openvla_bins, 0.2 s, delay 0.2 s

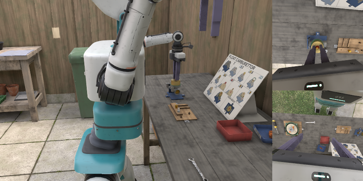R 243 -205 807, 2 94 35, -1 -35 94, 128. L 253 -82 1514, 2 93 35, 29 33 -90, 18. Base. Camera 1437, -2 -94 -35

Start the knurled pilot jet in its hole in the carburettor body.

128 128 128 128 128 128 255 126 125 111 127 93 115 56 128 128 128
